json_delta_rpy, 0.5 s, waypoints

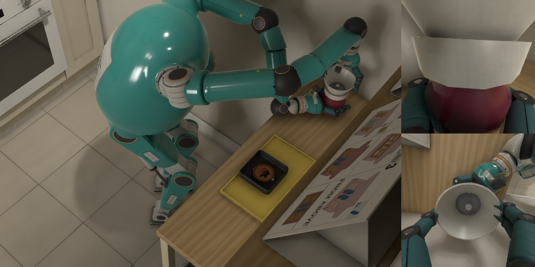R 611 -92 144, 1 -1 -100, -89 45 -1, 97, tips 0 -60 146, 12 53 147, -12 55 147. L 647 -82 39, 97 24 -5, 24 -97 0, 50, tips 0 38 144, 12 -29 145, -12 -29 145. Base. Camera 153 -1380 1516, 0 61 -80, 100 3 2

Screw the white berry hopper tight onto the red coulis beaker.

{"right": {"position": {"x": -2.1, "y": 3.9, "z": 0.0}, "rotation": {"roll": 0.5, "pitch": 0.7, "yaw": -57.1}, "grip": 0.66, "thumb": {"thumb_x": 0.0, "thumb_y": 29.6, "thumb_z": 0.6}, "index": {"index_x": 0.0, "index_y": -20.4, "index_z": 0.2}, "middle": {"middle_x": 0.0, "middle_y": -21.2, "middle_z": 0.4}}, "left": {"rotation": {"roll": 0.5, "pitch": 0.4, "yaw": 3.9}, "grip": 0.28, "thumb": {"thumb_x": 0.0, "thumb_y": -21.6, "thumb_z": -3.4}, "index": {"index_x": 0.0, "index_y": 14.6, "index_z": -2.4}, "middle": {"middle_x": 0.0, "middle_y": 15.3, "middle_z": -2.5}}, "base": {"forward": -0.2, "left": 0.0, "turn_left": 0.0}}
